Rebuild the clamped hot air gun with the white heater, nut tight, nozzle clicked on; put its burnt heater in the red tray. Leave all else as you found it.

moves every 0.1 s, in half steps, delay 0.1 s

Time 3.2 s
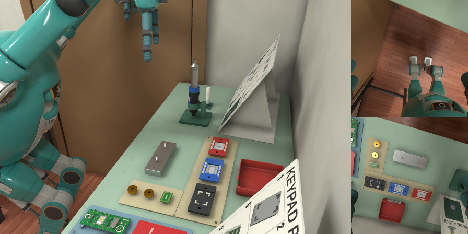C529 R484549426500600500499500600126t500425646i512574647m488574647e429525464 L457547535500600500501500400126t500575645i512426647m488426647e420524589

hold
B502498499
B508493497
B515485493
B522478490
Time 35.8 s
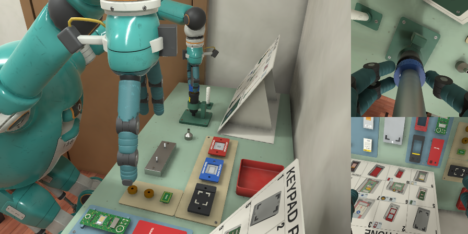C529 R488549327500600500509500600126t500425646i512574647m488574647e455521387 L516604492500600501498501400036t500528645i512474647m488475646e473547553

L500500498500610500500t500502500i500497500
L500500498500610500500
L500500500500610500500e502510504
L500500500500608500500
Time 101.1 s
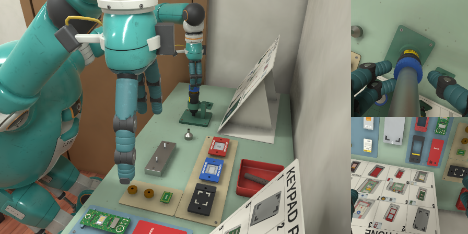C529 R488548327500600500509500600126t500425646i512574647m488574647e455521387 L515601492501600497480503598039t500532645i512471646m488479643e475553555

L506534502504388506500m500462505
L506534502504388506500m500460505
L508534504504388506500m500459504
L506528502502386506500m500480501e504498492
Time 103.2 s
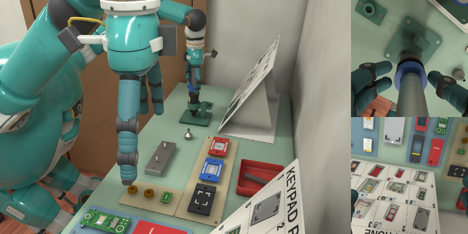C529 R488549327500600500509500600126t500425646i512574647m488574647e455521387 L516605492500600500522500402044t500531646i512471646m488470647e473546553

Lt500488500i500511500m500512500
L500498500t500499499i500499499m500499499
Lt500494497i500502498m500501498
L500500500500508500500t500487495i500507497m500506497
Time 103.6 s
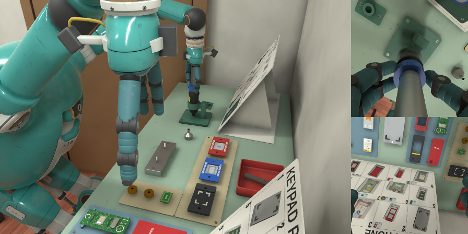C529 R488549327500600500509500600126t500425646i512574647m488574647e455521387 L516604492500600500521500402032t500526646i512477647m488477647e473546553

L500500500500546500500t500485494i500509497m500509497e500496498
L500498502500586500500t500483494i500511497m500511497
L500498502500606500500i500511497
L500498502500610500500t500484495
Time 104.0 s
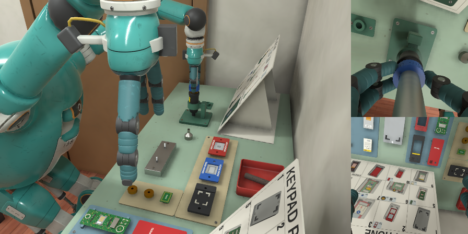C529 R488549327500600500509500600126t500425646i512574647m488574647e455521387 L516604492499600500479500402029t500524645i512478646m488479645e473546553

L500498502500610500500e502510504
L500498502500610500500
L500498500500612500500
L500500500500610500500e504512502
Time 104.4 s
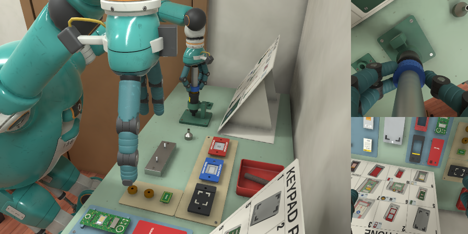C529 R488549327500600500509500600126t500425646i512574647m488574647e455521387 L516604492500600500414500448029t500524645i512478646m488479646e474549553

L500498500500610500500
L500498500500610500500
L500500500500610502500e502506500
L500500500500610502500
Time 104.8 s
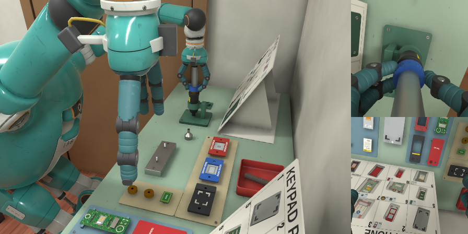C529 R488549327500600500509500600126t500425646i512574647m488574647e455521387 L516605492500600500404500527028t500524645i512478646m488478646e475552554

L500498500500610500500
L500498500500610500500
L500500500500610500500e502506500
L500500500500610502500
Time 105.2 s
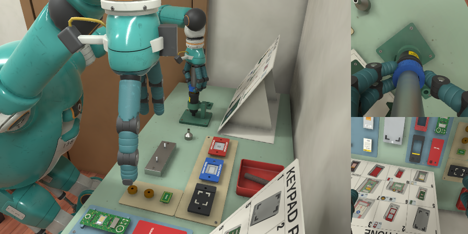C529 R488549327500600500509500600126t500425646i512574647m488574647e455521387 L516605492500600500453500588028t500524645i512478646m488478646e475554554

L500498500500610502500
L500500498500612500500
L498500500500610500500e502506500
L498498500500610500500
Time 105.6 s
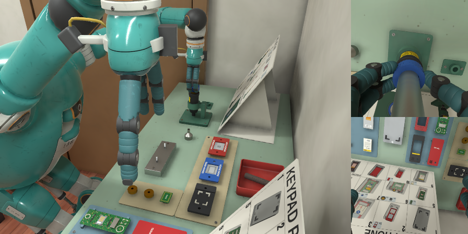C529 R489549327500600500509500600126t500425646i512574647m488574647e455521387 L516605492500600500533500594028t500524645i512478646m488478646e476557554

L498498500500610500500
L498500500500612500500e502506500
L498500500500610500500
L498500500500610500500
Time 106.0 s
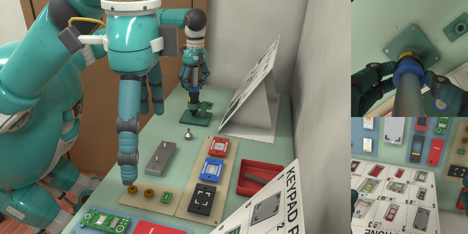C529 R488549327500600500509500600126t500425646i512574647m488574647e455521387 L516605492500600500591501541029t500524645i512478646m488478646e477558554

L498500500500610500500
L498498500500610500500e502502498
L498498502502610500500
L498500502500602500500
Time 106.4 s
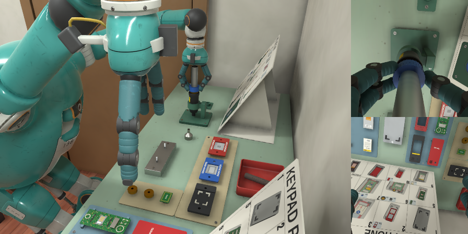C529 R489549327500600500509500600126t500425646i512574647m488574647e455521387 L516605492499600500592501462029t500524645i512478646m488478646e477560554

L498500502500566500500
hold
hold
hold
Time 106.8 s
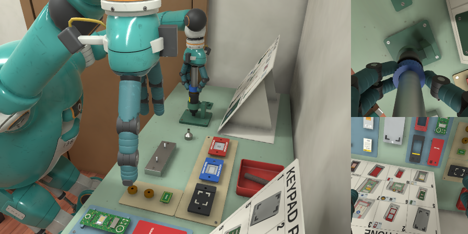C529 R488549327500600500509500600126t500425646i512574647m488574647e455521387 L516605492500600500570500429028t500524645i512478646m488479646e478561554

L500498502500500500500t500492498i500506499m500506499
L500498502500502500500t500500499i500501500m500501500
Lt500501500i500499500m500499500
L500500502500492500500t500502500i500497500m500497500
L500500500500454500500t500503500i500496500m500496500
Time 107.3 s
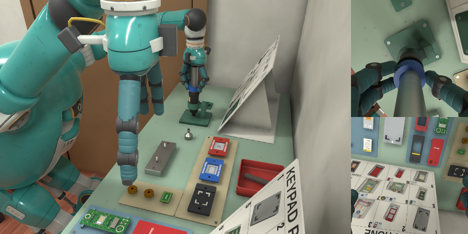C529 R488549327500600500509500600126t500425646i512574647m488574647e455521387 L516605492499600500570500429032t500527646i512477646m488478646e478561554

L500500500500412500500t500504500i500494500m500494500e496490502
L500500500500394500500t500504500m500495500
L498500500500390500500
L500500500500390500500t500501500i500498500m500498500e496490502
